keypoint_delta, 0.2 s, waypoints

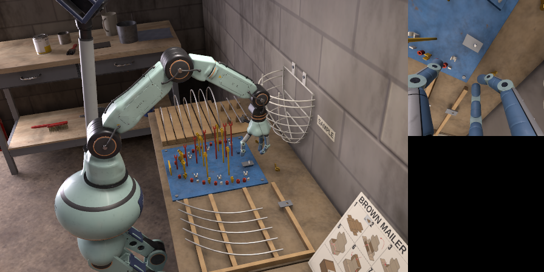R 164 955 1405, 2 100 0, 98 -2 21, 49, tips 0 -74 147, 10 6 147, -10 6 147. Base. Camera 1871, -4 53 85, 100 7 0

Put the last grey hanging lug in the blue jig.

R525498448501500501492502499t500499500i500500500m500500500 B500500500
